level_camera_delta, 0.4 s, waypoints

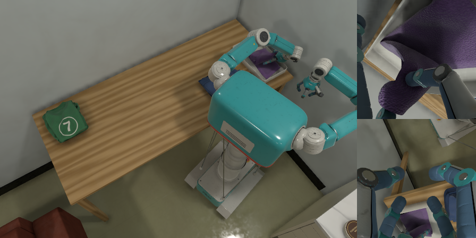R 682 1296 856, 0 100 0, -84 0 54, 42, tips 0 -28 124, 28 0 123, 0 28 123, -28 0 123. L 633 1476 1246, -26 81 52, 43 58 -69, 0, tips 0 -7 112, 75 0 122, 0 -19 124, -91 0 113. Base. Camera 2351, 0 88 47, 100 0 0

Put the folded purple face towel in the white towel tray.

R500500501500501500500i501500500m500499500r500500500 L508517487496500498501t500494495i500500500m500518491r500500500 B500500500
